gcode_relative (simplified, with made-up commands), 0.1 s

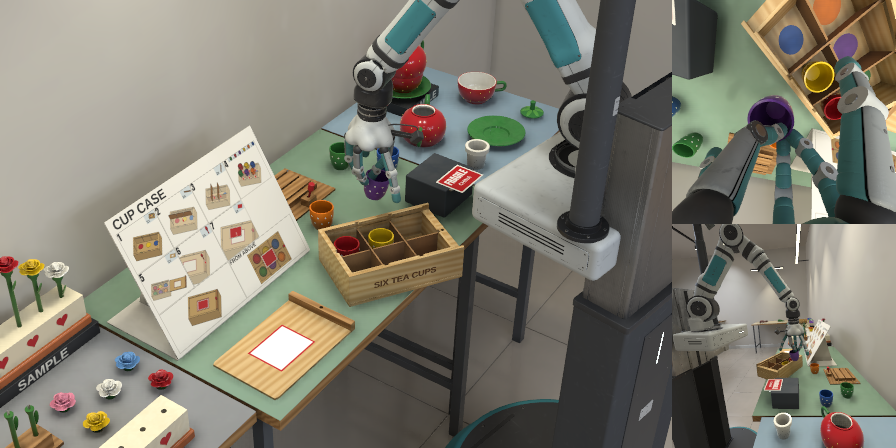R 478 169 161, 3 4 -100, 42 91 5, 2, tips 0 -7 146, 90 -29 145, 6 7 148, -7 8 147, -90 -29 145. Base. Camera -849 1550 1435, 58 -56 -59, -70 -71 -1

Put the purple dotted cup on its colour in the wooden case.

G91 G1 X-23.2 Y12.4 Z-1.3 A0.5 B-0.1 C-6.7 S0.0
